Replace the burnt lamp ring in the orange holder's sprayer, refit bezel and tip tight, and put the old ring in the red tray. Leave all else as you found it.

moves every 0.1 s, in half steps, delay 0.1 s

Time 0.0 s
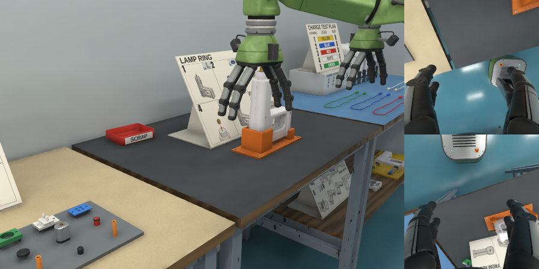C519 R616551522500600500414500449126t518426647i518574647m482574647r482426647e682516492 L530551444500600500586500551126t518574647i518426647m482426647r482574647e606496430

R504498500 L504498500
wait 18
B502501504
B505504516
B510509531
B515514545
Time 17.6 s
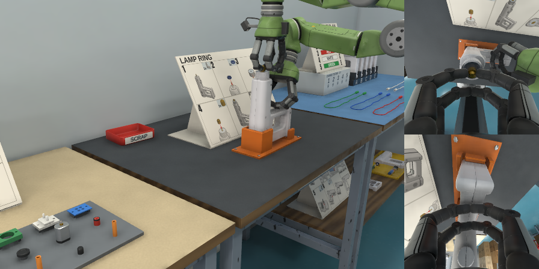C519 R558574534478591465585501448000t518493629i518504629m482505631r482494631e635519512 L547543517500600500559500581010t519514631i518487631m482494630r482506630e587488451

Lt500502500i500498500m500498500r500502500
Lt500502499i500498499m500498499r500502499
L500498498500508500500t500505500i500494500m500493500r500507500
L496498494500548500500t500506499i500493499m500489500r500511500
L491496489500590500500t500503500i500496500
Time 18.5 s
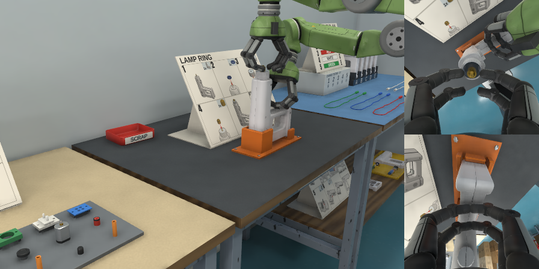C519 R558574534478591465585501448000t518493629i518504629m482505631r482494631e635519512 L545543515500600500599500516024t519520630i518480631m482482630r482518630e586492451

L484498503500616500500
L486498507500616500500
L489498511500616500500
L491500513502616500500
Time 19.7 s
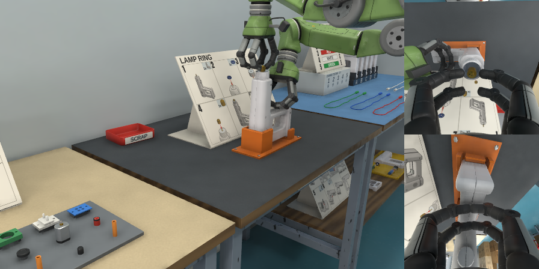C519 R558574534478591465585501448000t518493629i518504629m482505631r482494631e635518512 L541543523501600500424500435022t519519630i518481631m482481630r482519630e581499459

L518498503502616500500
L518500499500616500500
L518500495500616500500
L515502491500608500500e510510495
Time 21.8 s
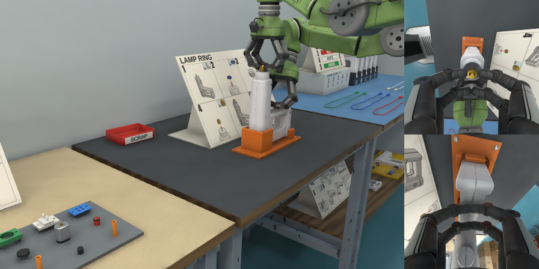C519 R558574534478591465585501448000t518493629i518504629m482505631r482494631e635519512 L547543523500600499422501563015t519517630i518485631m482493631r482507631e584503459

Lt500488494i500516491m500513490r500487490
L498498500502474500500i500516491m500514490r500486490
L490498503502428500500t500489494i500517491m500515490r500485490
L486498503500396500500m500515491
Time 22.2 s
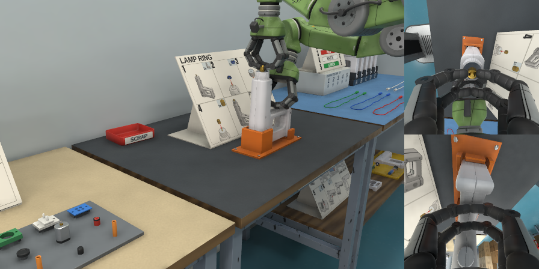C519 R558574534478591465585501448000t518493629i518504629m482505631r482494631e635519512 L546543523500600500418500557010t519513630i518487630m482494629r482506629e583503459

L484498501500386500500
L482498497500384500500
L484500493500382500500
L485500489500384502500
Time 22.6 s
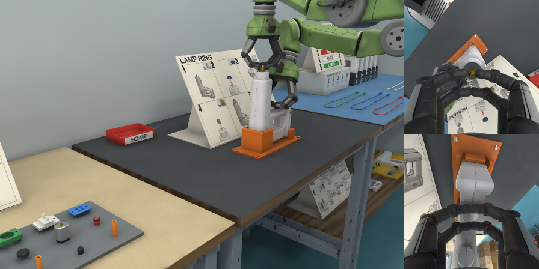C519 R558574534478591465585501448000t518493629i518504629m482505631r482494631e635519512 L543543524501600500402501480010t519513630i518487630m482494630r482506630e582498459

L487500487500384500500e496492494
L491500483500384500500
L493500480500384500500
L497500480500384500500
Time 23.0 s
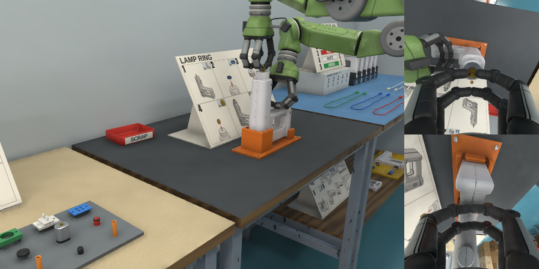C519 R558574534478591465585501448000t518493629i518504629m482505631r482494631e635519512 L540543522500600500452500412010t519513630i518487630m482494630r482506630e581495457

L501500480498386500500
L505498480498386500500
L509500481500384500500
L513500483500384500500e509494485
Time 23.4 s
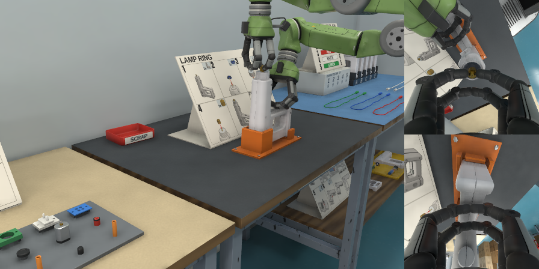C519 R558574534478591465585501448000t518493629i518504629m482505631r482494631e635519512 L540543518500600500535500406010t519513630i518487630m482494630r482506630e582492454

L515500487500384500500
L517500491500384500500
L520500493500384500500e510492493
L520498497500386498500e508500497
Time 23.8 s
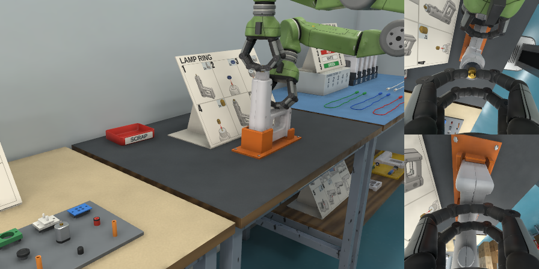C519 R558574534478591465585501448000t518493629i518504629m482505631r482494631e635519512 L542543515500600500594500467010t519513630i518487630m482494630r482506630e585489451

L518498503500386498500e506502502
L516500507500384500500e504500504
L517500509500384500500e504498506
L512498507500410500500
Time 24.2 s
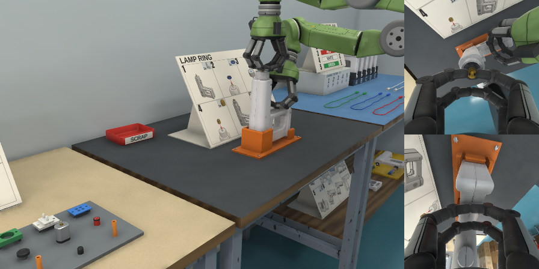C519 R558574534478591465585501448000t518493629i518504629m482505631r482494631e635519512 L546543516500600500586500550010t519513630i518487630m482494630r482506630e587489450

L506498504500456500500
hold
hold
Lt500492495i500513493m500511493r500488493
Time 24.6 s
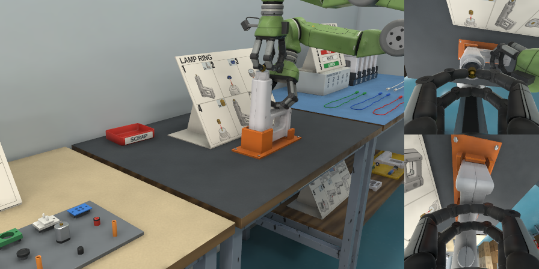C519 R558574534478591465585501448000t518493629i518504629m482505631r482494631e635519512 L547543517500600500559500581010t519513630i518487630m482494630r482506630e587488451

Lt500497499i500505498m500504498r500496498
L502500498500502500500t500501500i500500501m500499500r500501500
Li500499500
Lt500502500i500498500m500498500r500502500
L500498498500508500500t500503500i500498499m500498500r500502500
L496498494500548500500t500506500i500495499m500493500r500507500
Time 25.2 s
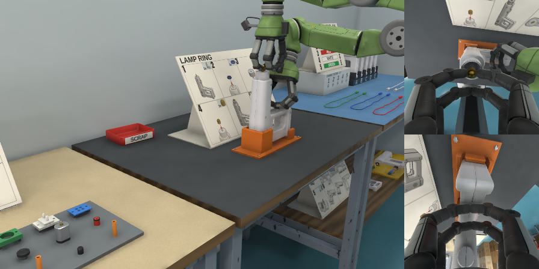C519 R558574534478591465585501448000t518493629i518504629m482505631r482494631e635519512 L548543517500600500560500580014t519515631i518485631m482493630r482507630e587488451

L489498489500590500500i500493499m500489500r500511500
L485498489500610500500t500502500
Re498500502 L484498493500614500500i500499500e488524505
Re498498502 L484498497500616500500e487524509
